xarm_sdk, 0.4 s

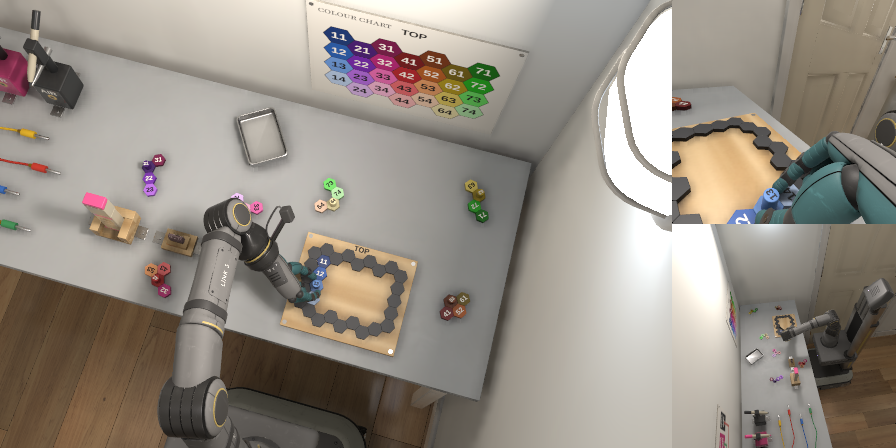R 414 -26 829, 26 -50 -83, -87 -49 2, 11, tips 13 23 105, 13 54 106, 5 38 55. Base. Camera 133 -147 2144, 29 8 -95, 26 -96 0
arm.set_servo_cartesian([414.0, -25.9, 829.1, 178.6, -34.3, -59.8])
arm.set_gripper_position(113)
arm.move_thumb(13.3, 22.6, 104.9)
arm.move_index(13.5, 54.2, 105.8)
arm.move_middle(5.4, 37.6, 55.4)
base.move(0.0, 0.0, 0.0)

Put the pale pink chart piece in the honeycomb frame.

arm.set_servo_cartesian([415.1, -24.5, 840.7, 178.6, -34.3, -59.8])
arm.set_gripper_position(163)
arm.move_thumb(12.2, 19.2, 104.9)
arm.move_index(12.3, 58.8, 105.8)
arm.move_middle(5.4, 35.6, 59.4)
base.move(-0.1, -0.1, 0.0)
